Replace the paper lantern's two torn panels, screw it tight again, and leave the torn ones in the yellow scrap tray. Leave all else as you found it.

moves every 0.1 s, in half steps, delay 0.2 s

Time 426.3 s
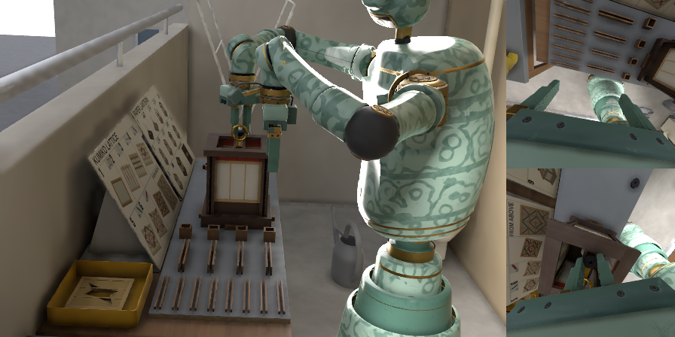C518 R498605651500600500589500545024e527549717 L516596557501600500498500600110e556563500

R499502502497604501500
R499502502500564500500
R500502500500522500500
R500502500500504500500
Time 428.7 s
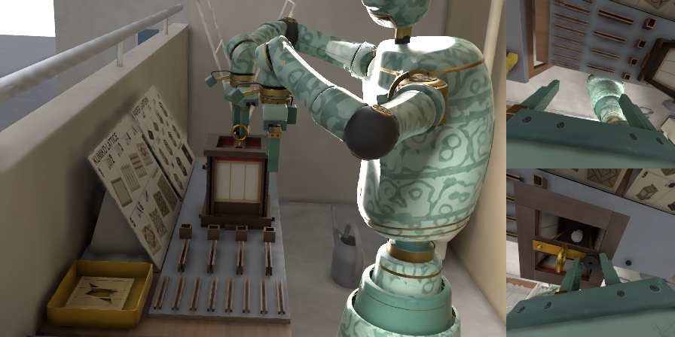C518 R498605652500600500444500583034e528542716 L516596557501600500498500600110e556563500

R500502500500388500500
R500502500500390500500
R502502501500390500500
R502500501500388500500
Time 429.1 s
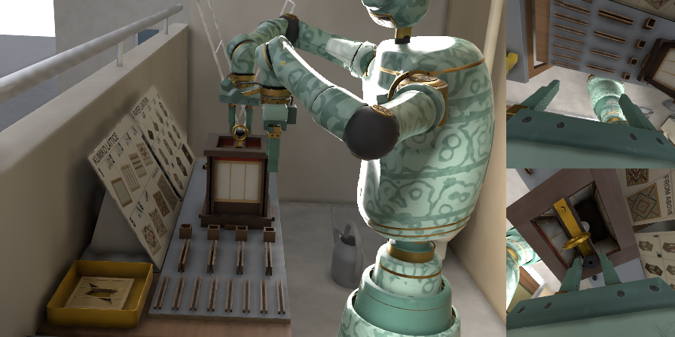C518 R498605651500600500401500514034e529540715 L516596557501600500498500600110e556563500

R502500501502388501500
R500502500502390501500
R501502498500390500500
R502502501500388500500
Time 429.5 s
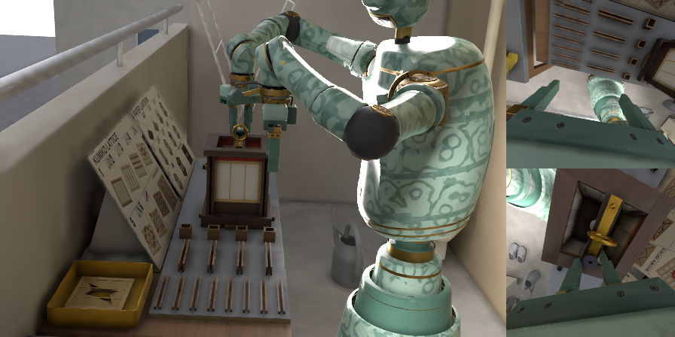C518 R498605652500600500423500436034e529538715 L516596557501600500498500600110e556563500

R502502501500388500500
R500502500500396500488
R500500500502434501500
R500500500502482501500
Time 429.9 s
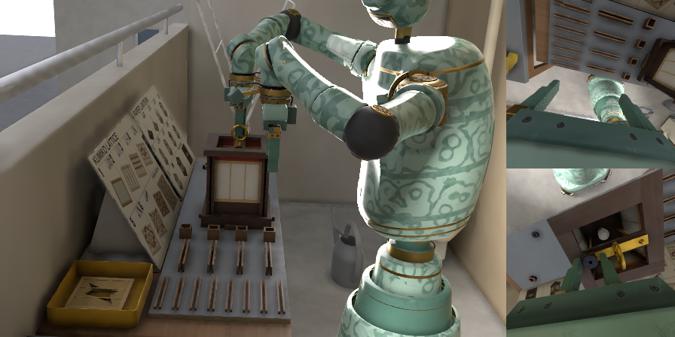C518 R498605652500600500496500400034e530536715 L516596557501600500498500600110e556563500

R502500501500542500500
R502502501500588500496
R502502501500608500500
R501502498498610499500
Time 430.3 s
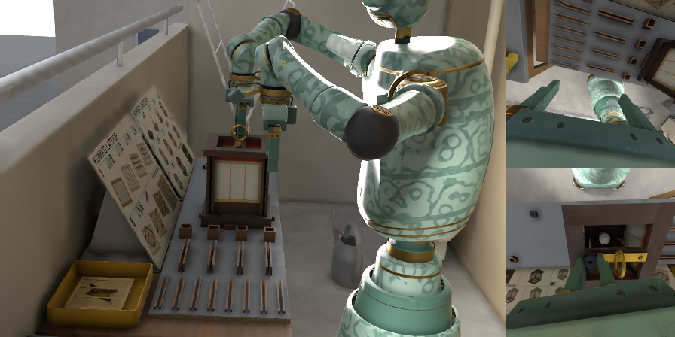C518 R498605652500600500512500401024e530536714 L516596557501600500498500600110e556563500

R501502498498610499500
R500502500499612502500
R500502500499612502500
R500502500497610501500
